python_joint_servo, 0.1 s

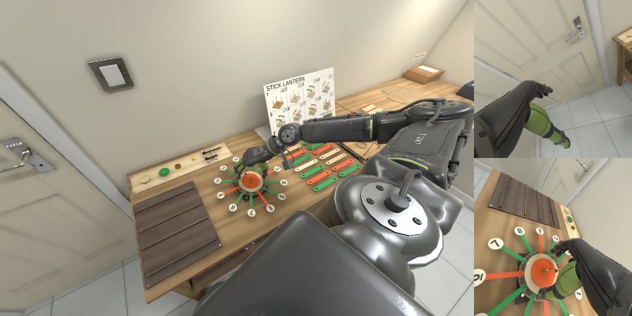R joints 90 95 -118 116 103 -32 -41, 344 -355 66, 1 2 -100, 68 73 2, 80, tips 15 -1 124, 24 94 125, 6 95 125, -10 41 65, -21 39 59. L joints -24 74 69 113 86 -100 8, 324 493 344, 0 0 -100, -100 0 0, 96, tips 15 12 123, 21 -106 124, 4 -106 125, -13 -107 122, -28 -104 102. Torso joints 442. Base. Head -41 48. Camera 80 -52 604, 50 -44 -74, -66 -75 0
right.servo_j([1.571, 1.651, -2.056, 2.029, 1.805, -0.559, -0.711])
right.gripper.move(0.080)
right.move_thumb(0.015, -0.001, 0.124)
right.move_index(0.024, 0.094, 0.125)
right.move_middle(0.006, 0.095, 0.125)
right.move_ring(-0.010, 0.041, 0.065)
right.move_little(-0.021, 0.039, 0.059)
left.servo_j([-0.421, 1.288, 1.212, 1.976, 1.497, -1.742, 0.142])
left.gripper.move(0.096)
left.move_thumb(0.015, 0.012, 0.123)
left.move_index(0.021, -0.106, 0.124)
left.move_middle(0.004, -0.106, 0.125)
left.move_ring(-0.013, -0.107, 0.122)
left.move_little(-0.028, -0.104, 0.102)
torso.move(0.442)
base.move(0.000, 0.000, 0.000)
head.move(-0.717, 0.837)

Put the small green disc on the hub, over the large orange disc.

right.servo_j([1.588, 1.636, -2.004, 2.060, 1.724, -0.596, -0.556])
right.move_thumb(0.015, 0.000, 0.124)
right.move_ring(-0.010, 0.040, 0.066)
right.move_little(-0.021, 0.039, 0.058)
